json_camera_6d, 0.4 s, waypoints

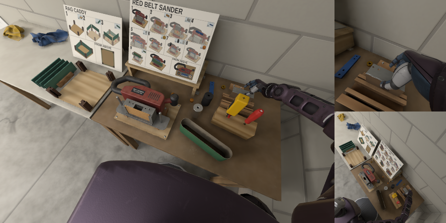R 413 -112 669, -36 24 90, 40 -83 39, 31, tips 12 9 105, 12 69 105, 5 37 62, -8 33 55, -18 33 50. Base. Head 19 61. Camera 626, 0 -48 -88
{"arm": {"position": [0.413, -0.112, 0.669], "rotation": [-0.839, -0.505, -0.204, 0.404, -0.829, 0.387], "gripper": 0.031, "thumb": [0.012, 0.009, 0.105], "index": [0.012, 0.069, 0.105], "middle": [0.005, 0.037, 0.062], "ring": [-0.008, 0.033, 0.055], "little": [-0.018, 0.033, 0.050]}, "base": [0.000, 0.000, 0.000], "head": [0.324, 1.069]}

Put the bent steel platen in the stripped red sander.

{"arm": {"position": [0.416, -0.106, 0.681], "rotation": [-0.838, -0.505, -0.204, 0.405, -0.829, 0.386], "gripper": 0.032, "thumb": [0.013, 0.009, 0.105], "index": [0.013, 0.069, 0.105], "middle": [0.005, 0.037, 0.062], "ring": [-0.008, 0.033, 0.055], "little": [-0.017, 0.033, 0.049]}, "base": [0.000, 0.000, 0.000], "head": [0.324, 1.069]}
